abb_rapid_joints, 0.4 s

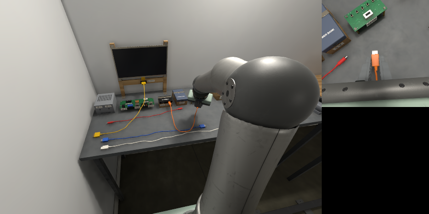R joints 16 10 1 114 -17 29 30, 540 -170 75, 42 -26 -87, -53 -85 0, 15. Torso joints 319. Base. Head -10 40. Camera 16 135 540, 75 -13 -64, -17 -99 0
MoveAbsJ [16.1,9.7,0.7,113.9,-17.3,29.0,29.6], vmax, fine, tool0;
g_MoveTo 14.6;
Set_torso [318.7];
Set_base [0.0,0.0,0.0];
Set_head [-9.9,40.1];

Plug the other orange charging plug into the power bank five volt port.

MoveAbsJ [24.7,13.2,12.9,111.7,-0.2,26.1,-5.9], vmax, fine, tool0;
g_MoveTo 0.0;
Set_base [0.0,-0.1,0.0];
